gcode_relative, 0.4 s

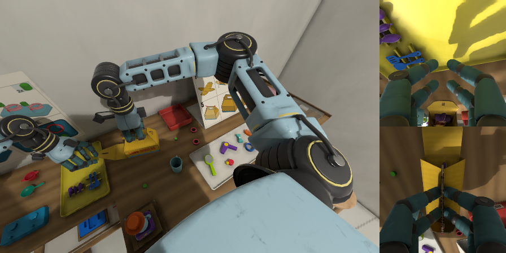R 452 -72 135, 0 0 -100, 92 -38 0, 0, tips 18 -7 128, 19 7 128, -19 7 128, -19 -7 128. L 530 117 53, -12 -28 -95, 93 -38 0, 11, tips 19 14 131, 19 -14 131, -19 -14 131, -19 14 131. Base. Head -38 50. Camera 115 -47 525, 50 -40 -77, -62 -79 0

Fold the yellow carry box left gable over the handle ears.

T1 G91 G1 X0.0 Y0.0 Z0.0 A0.0 B0.0 C0.0 S0.5
T2 G91 G1 X-5.6 Y-12.9 Z1.8 A0.0 B0.0 C0.0 S11.1
